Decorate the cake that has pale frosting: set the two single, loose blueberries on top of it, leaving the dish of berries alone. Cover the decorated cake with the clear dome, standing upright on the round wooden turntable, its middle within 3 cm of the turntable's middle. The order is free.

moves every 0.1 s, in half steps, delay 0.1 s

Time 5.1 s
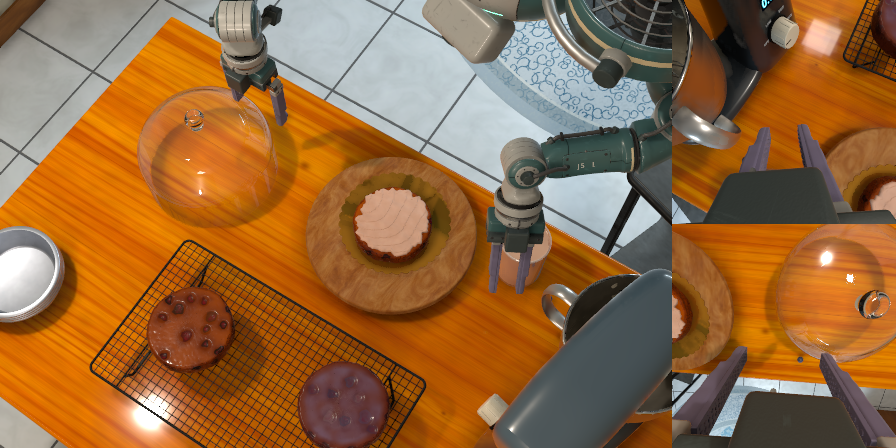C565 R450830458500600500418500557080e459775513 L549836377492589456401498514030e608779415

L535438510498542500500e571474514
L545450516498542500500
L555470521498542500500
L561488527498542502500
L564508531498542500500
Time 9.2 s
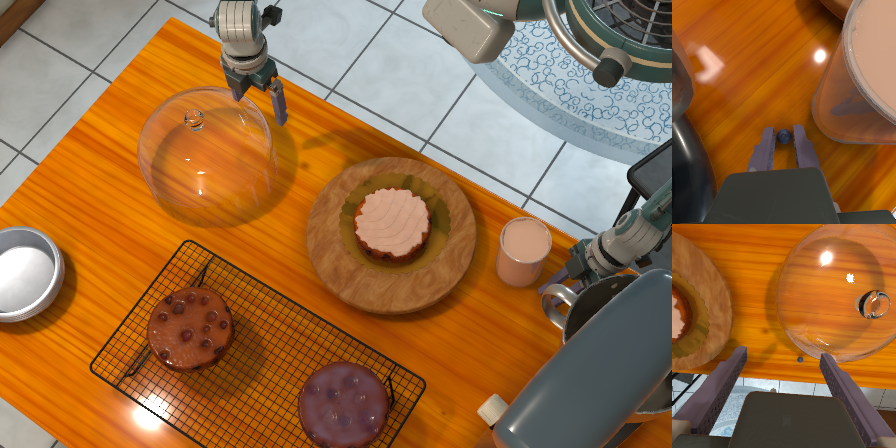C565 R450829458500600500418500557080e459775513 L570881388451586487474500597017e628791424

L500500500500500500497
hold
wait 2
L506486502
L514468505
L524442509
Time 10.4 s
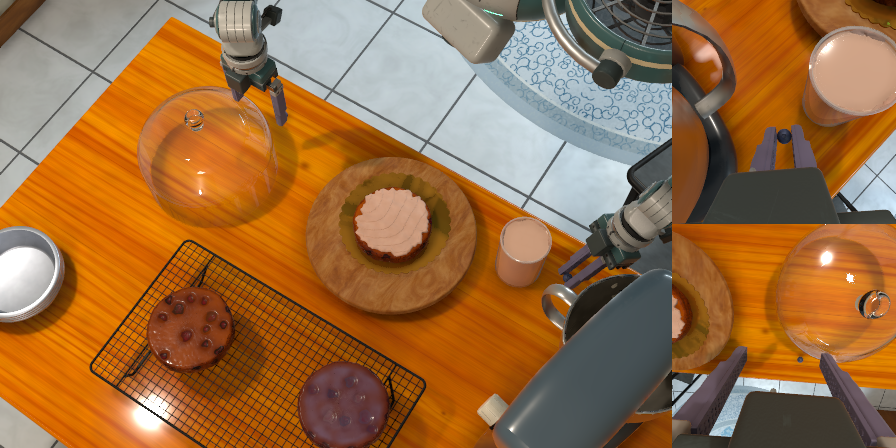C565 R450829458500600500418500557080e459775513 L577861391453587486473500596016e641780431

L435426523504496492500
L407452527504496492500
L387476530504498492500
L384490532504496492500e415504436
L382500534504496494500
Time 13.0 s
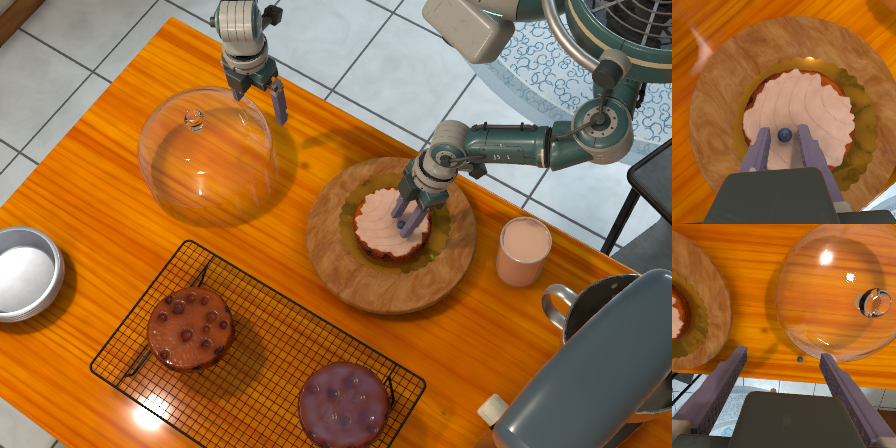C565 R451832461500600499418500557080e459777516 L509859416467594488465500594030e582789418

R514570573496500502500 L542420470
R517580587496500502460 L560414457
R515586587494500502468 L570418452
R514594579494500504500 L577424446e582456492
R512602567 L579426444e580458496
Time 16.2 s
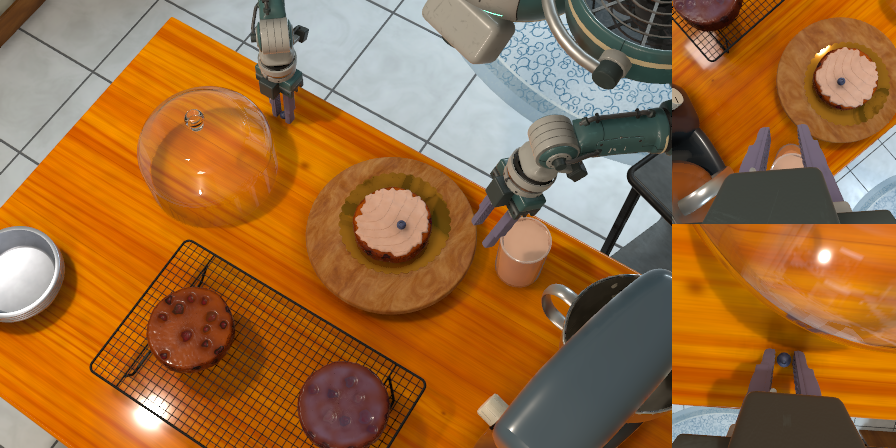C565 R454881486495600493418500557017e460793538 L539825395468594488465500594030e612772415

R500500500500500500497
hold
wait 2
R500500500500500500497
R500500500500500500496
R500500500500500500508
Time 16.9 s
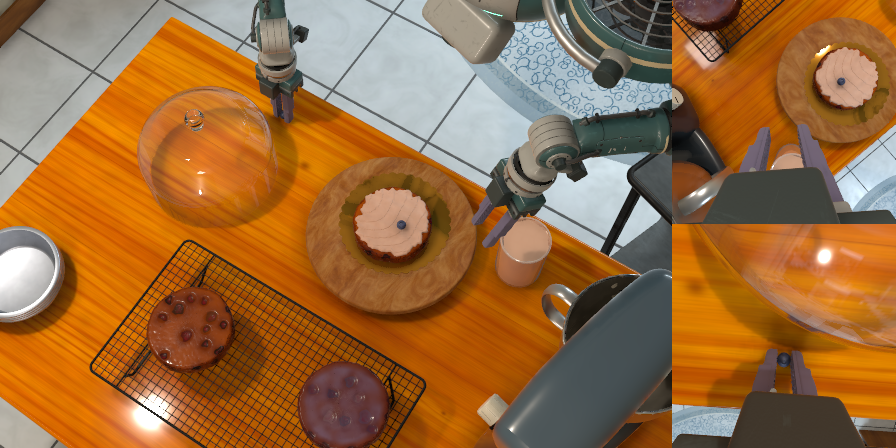C565 R454881486495600493418500557015e460793538 L539825395468594488465500594030e612772415

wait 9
R506484492
R515466481
R532450458
R549446439e494490460
R560448421
R564452415
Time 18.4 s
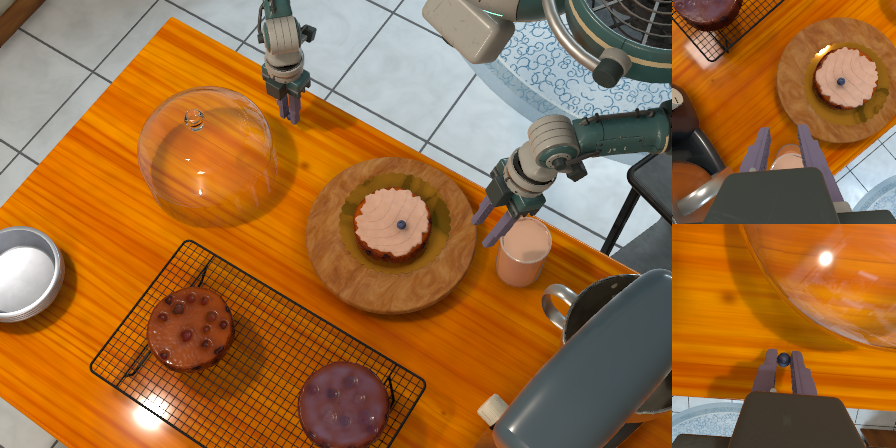C565 R461872477495600493418500557015e459791531 L539825395468594488465500594030e612772415

R565456412
R567458410
R567462408
R567466406
R567470406498498500500
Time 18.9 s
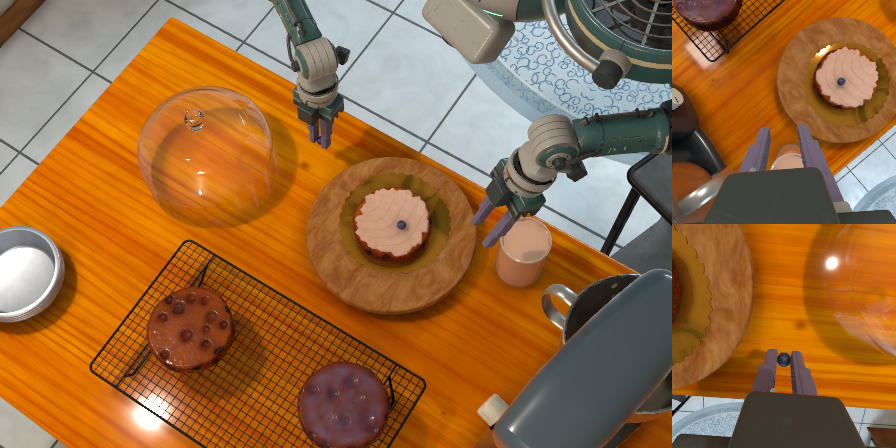C565 R477862456495600494418500557015e463792510 L539825395468594488465500594030e612772415

R567472406e547490403
R569478406
R569482404
R567492408
R560504417
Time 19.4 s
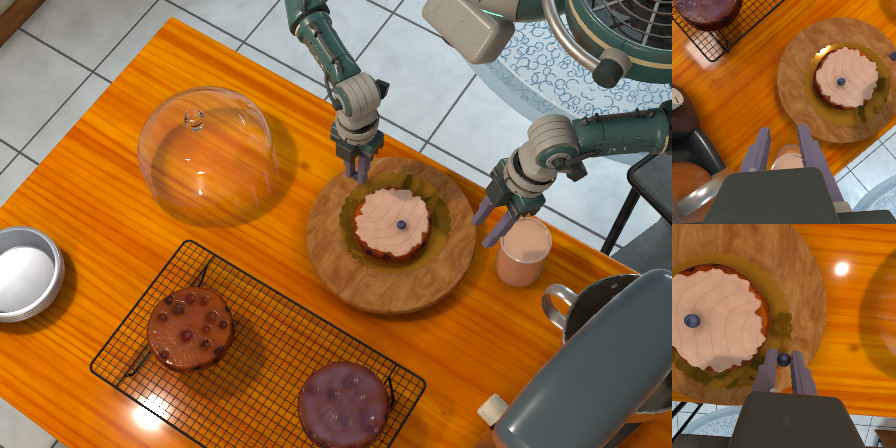C565 R493856434495600494418500557015e478791487 L539825395468594488465500594030e612772415

R541522442
R522534465
R507536486
R502528496500500500515
R500516500
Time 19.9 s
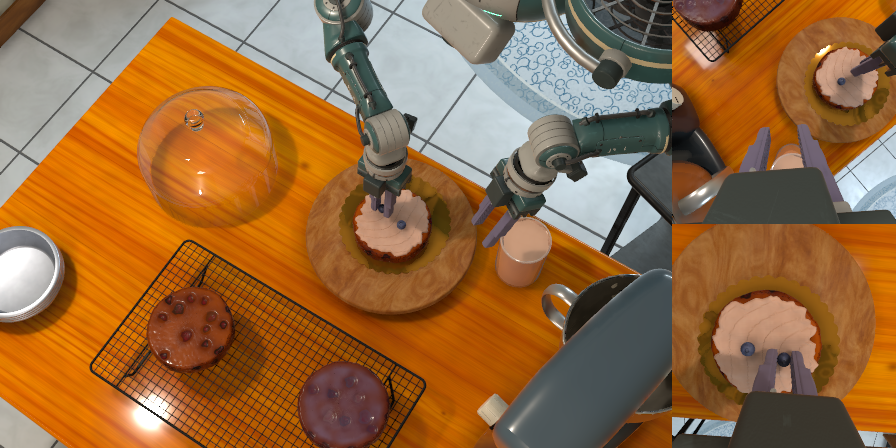C565 R501862423495600493418500557015e489793480 L539825395468594488465500594030e612772415

hold
hold
hold
hold
hold
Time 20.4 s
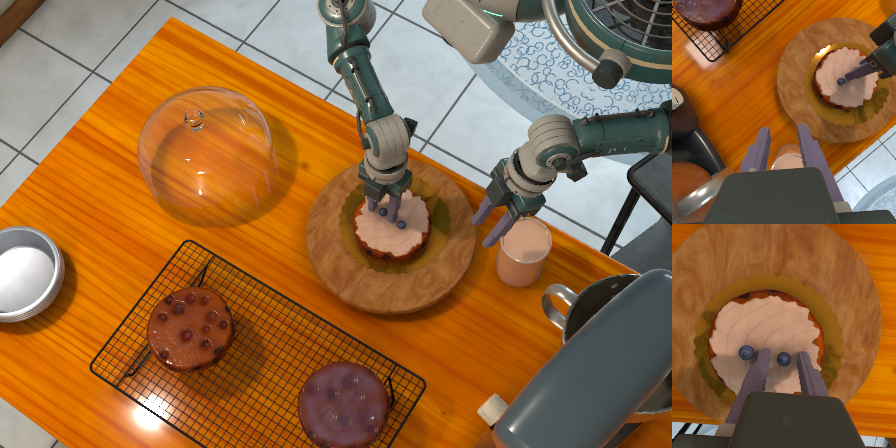C565 R501863423495600493418500557030e489794480 L539825395468594488465500594030e612772415

hold
R492480504
R483460511498500502500
R461442526494498504500
R442436539488496507529e417468554
R421434552484492509500e404464577
R413438557480490509500
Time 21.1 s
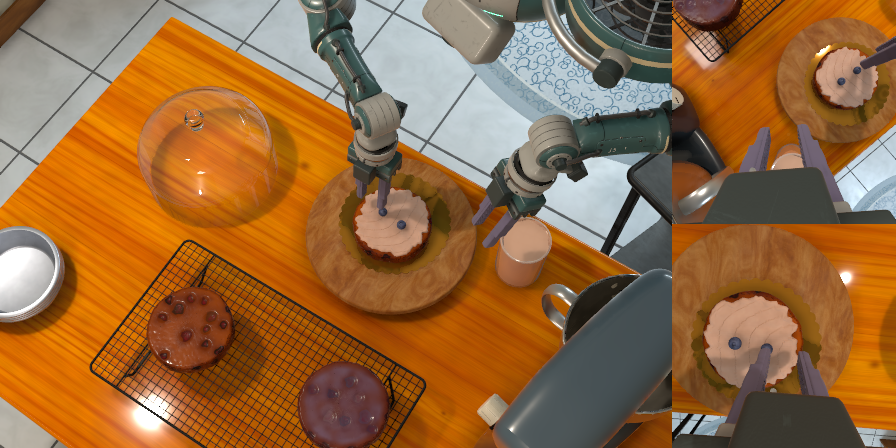C565 R492852429492599487417500555030e475788490 L539825395467594488465500594030e612772415

R409446559479488511500
R405450559477488511500
R403454559475488513500
R401456559475488513500
R403460557475488513500
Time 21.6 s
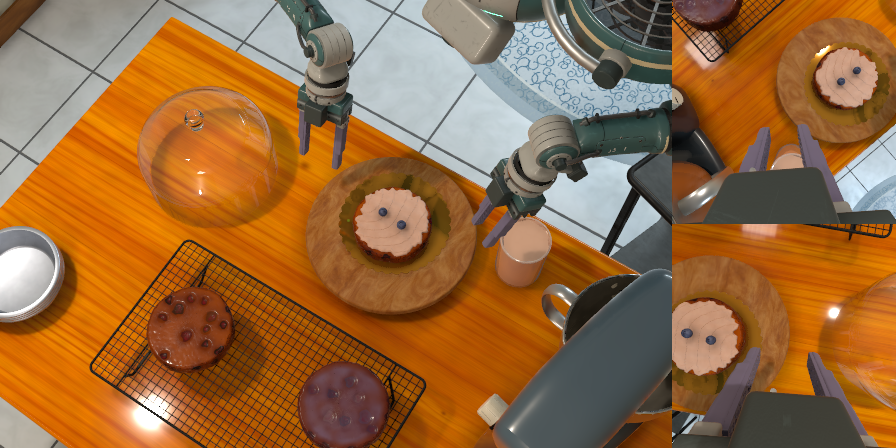C565 R472840441486594469412502548056e461784511 L539825395467594488466500594030e612772415

R399462557475488513500
R399466555477488513500
R397470558477490513500
R397474554479490511500
R395482552480492509500
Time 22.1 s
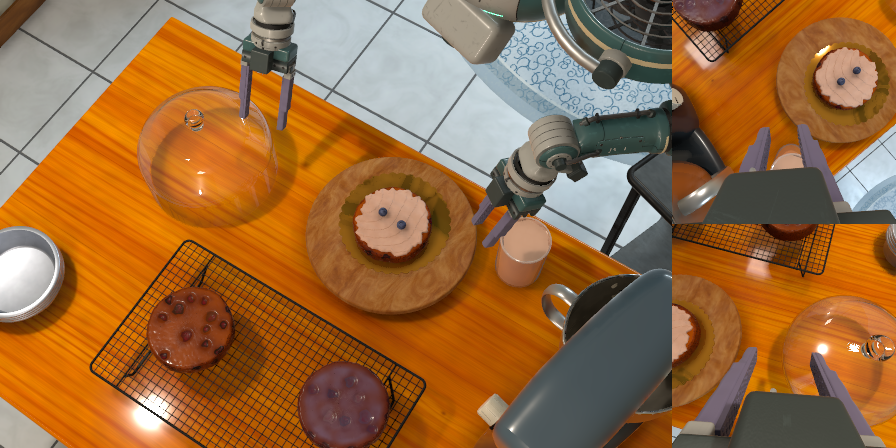C565 R446831456480582447407501537059e459780546 L539825395467594488466500594030e612772415

R392492544486494507500
R400504533492496504500
R425516514
R456524496
R481520491
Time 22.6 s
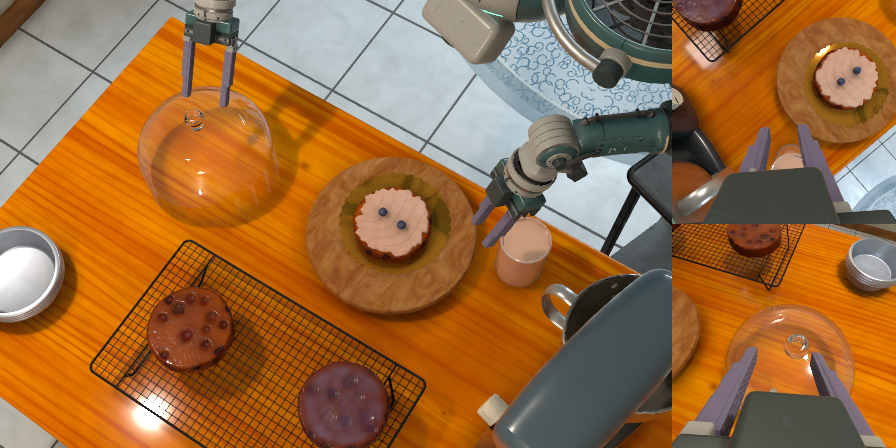C565 R424831464479577439406501533059e460780550 L539825395467594488465500594030e612772415

hold
hold
hold
R496510494
R491520486
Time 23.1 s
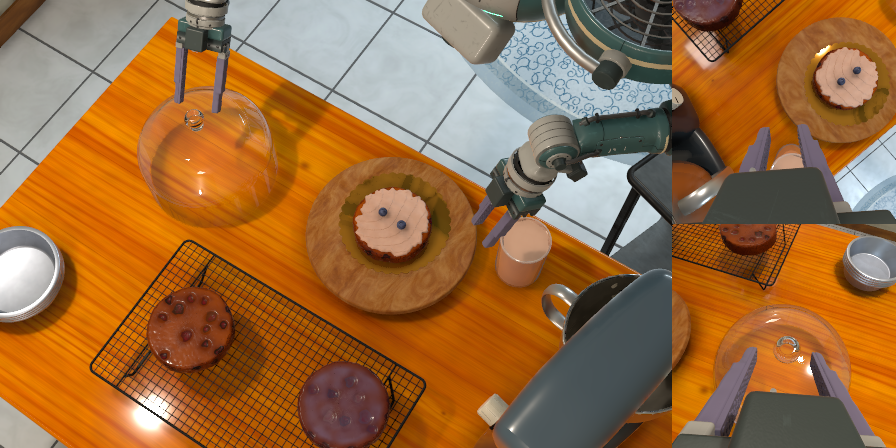C565 R422832463479577440406500534059e460780548 L539825395468594488465500594030e612772415

R487528479
R487528477e495506474
R489524481
R493518486
R498512492
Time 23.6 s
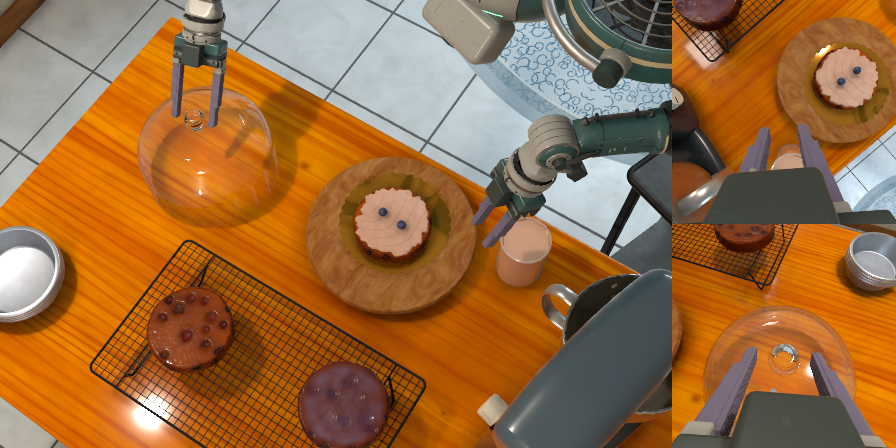C565 R420838458479577440406500533059e458782542 L539825395468594488465500594030e612772415

hold
hold
R500500502500500502460
R500500502500500502460
R500500500500500500460
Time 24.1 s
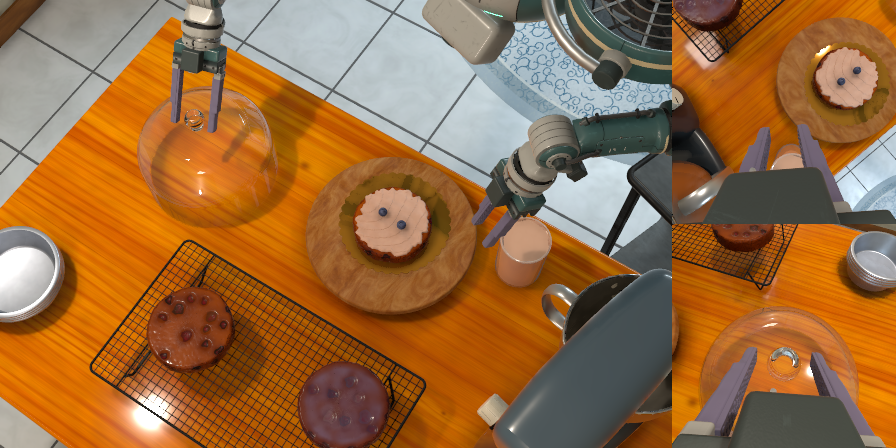C565 R419840458478577440406500533059e458782542 L539825395468594488465500594030e612772415

hold
hold
R500500500500500500460
R500500500500500500460
hold
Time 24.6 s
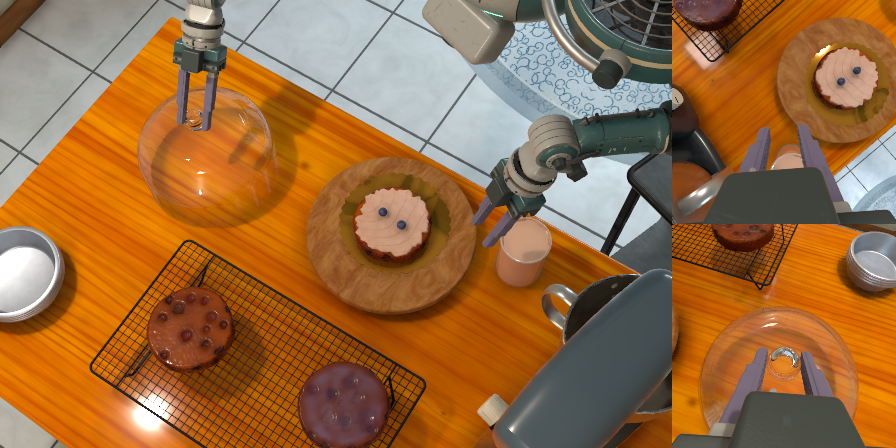C565 R419840458479577440406500534035e458783542 L539825395468594488465500594030e612772415

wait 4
R502486500
R506470498
R516446491
R527426481
R553416471
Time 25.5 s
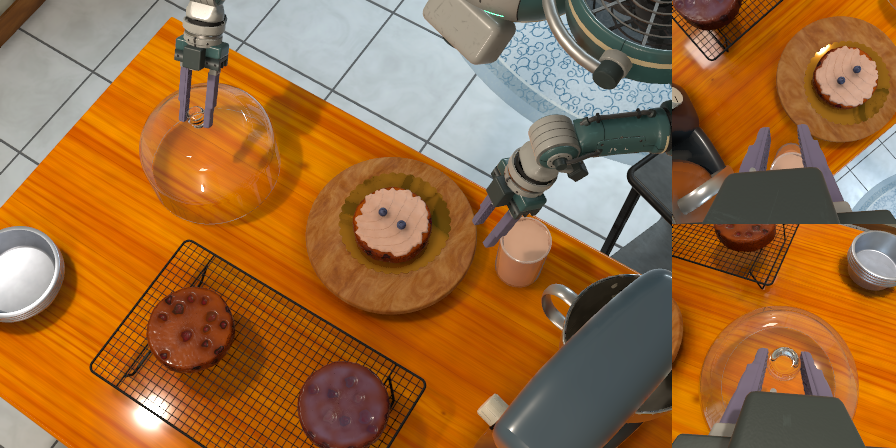C565 R422834457479578441406500534035e458780542 L539825396468594488465500594030e612772415

R574418464
R588428457
R594440453
R600448451
R601454449496498500500
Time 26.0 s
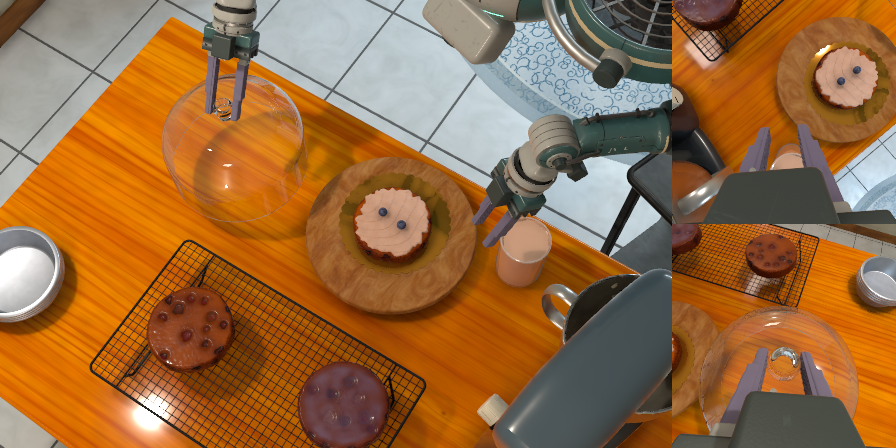C565 R441819448478577441406500534035e457777538 L539825396468594488465500594030e612772415

R603462448e495486442
R605468448498498500500e498486430
R607474448e504484422
R606480450e510492415
R606486450e517494411
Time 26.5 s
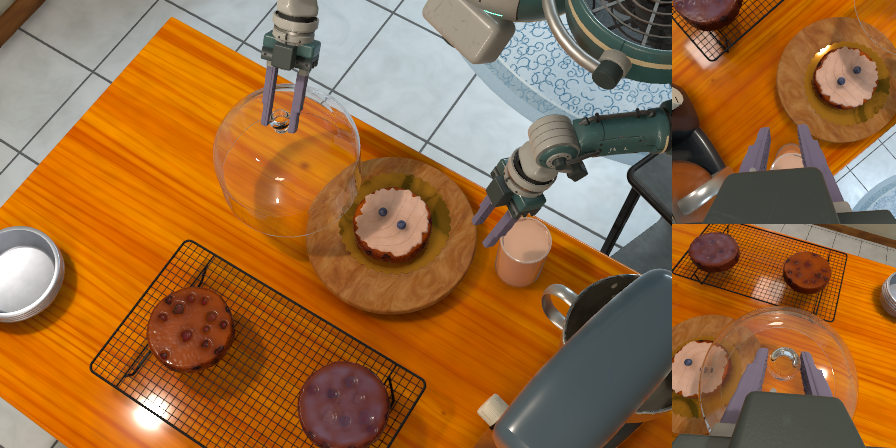C565 R463812438477577441406499535035e457775524 L539825396468594488465500594030e612772415

R608492450e527496404
R605500448e535494406
R605508448e543500406
R600524453e550508415
R594538457e550514423
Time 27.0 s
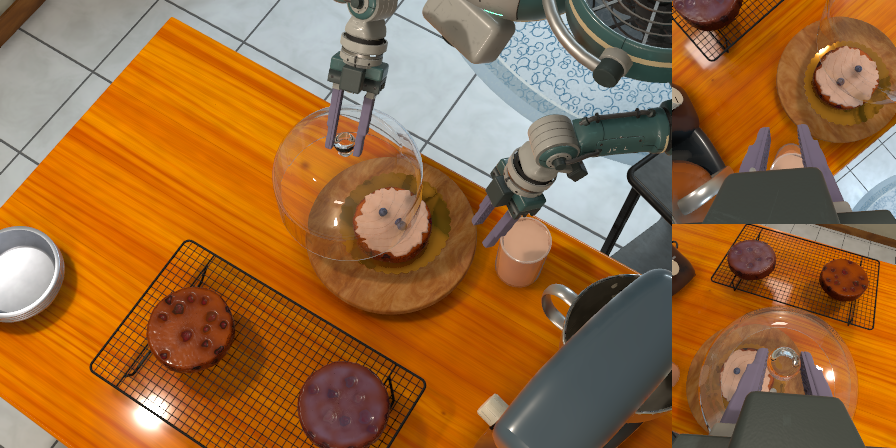C565 R491813424478577440406500534034e467775497 L539825396468594488465500594030e612772415

R570554468
R545556480
R520552491
R506538498
R498526500
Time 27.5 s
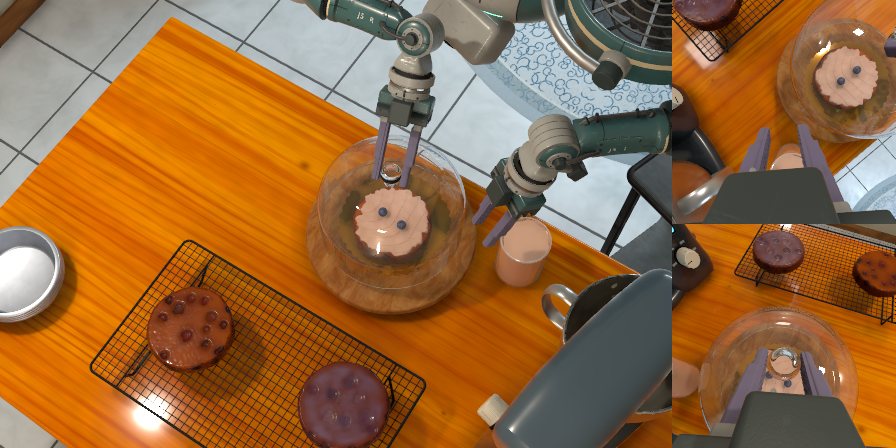C565 R504825418479577440406500534034e474780489 L539825396468594488465500594030e612773415

R498524500500500500524
hold
hold
R500504502
hold
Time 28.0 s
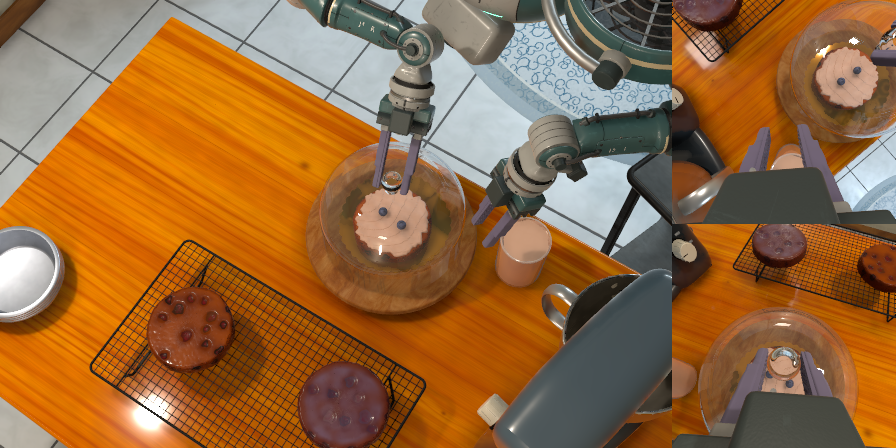C565 R504830418479577439406500534036e474783489 L539825395468594488465500594030e612773415

hold
hold
hold
hold
hold
R503482512
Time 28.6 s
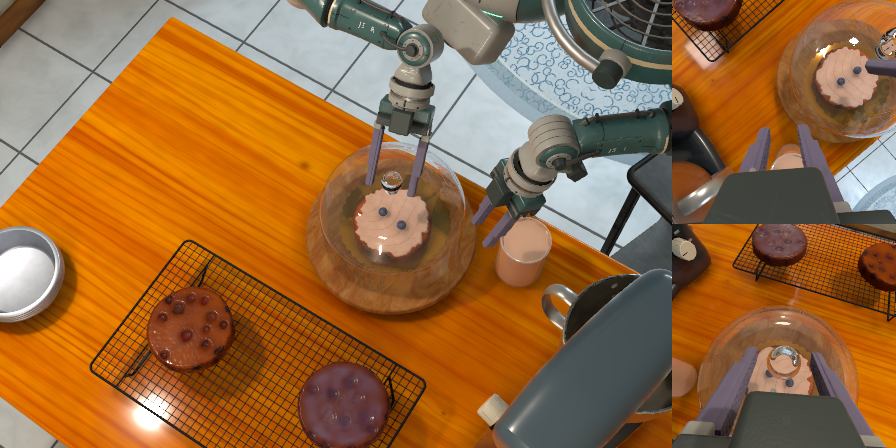C565 R504830418479577440406500534058e474783489 L539825395468594488465500594030e612773415

R507462526
R514436537
R516424543e492452504
R514426537
R507446528
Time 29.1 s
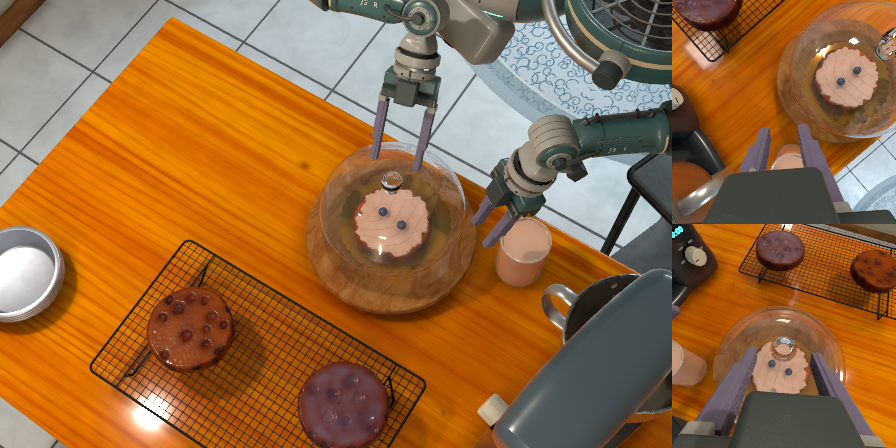C565 R507816426479577439406500534058e472775491 L539825395467594488465500594030e612772415

R505472514
hold
hold
hold
hold
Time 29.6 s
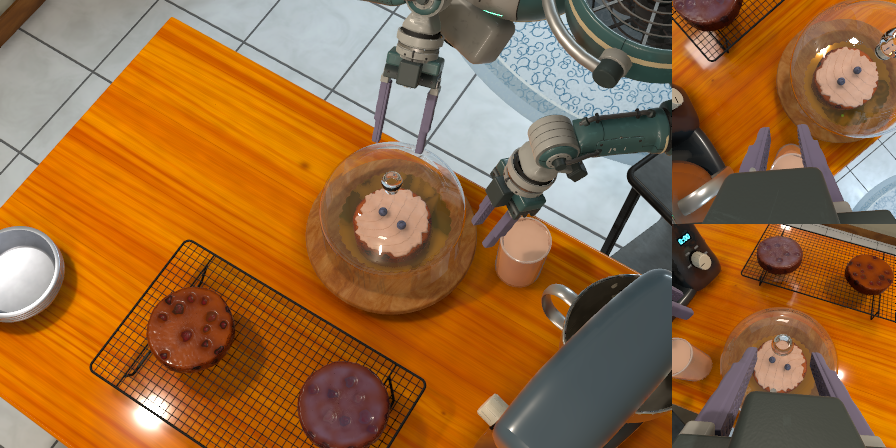C565 R507813428479577440406500534058e472773491 L539825395468594488465500594030e612772415

hold
hold
hold
hold
hold
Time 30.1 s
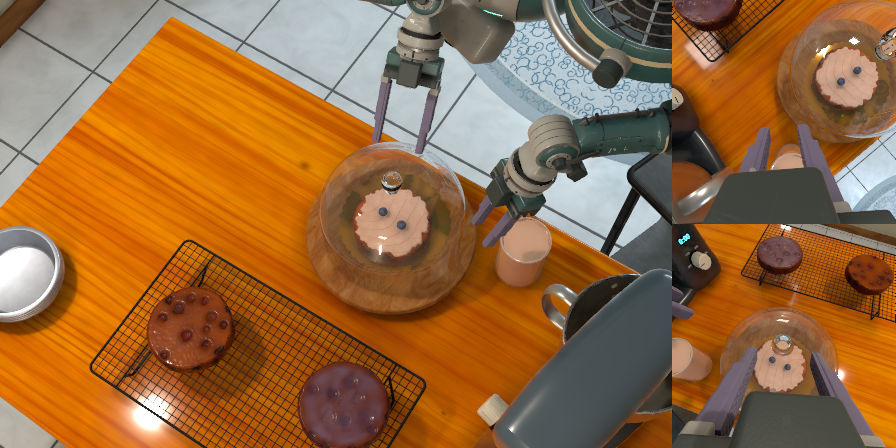C565 R508813428479577440406500534058e472773491 L539825395468594488465500594030e612772415

done
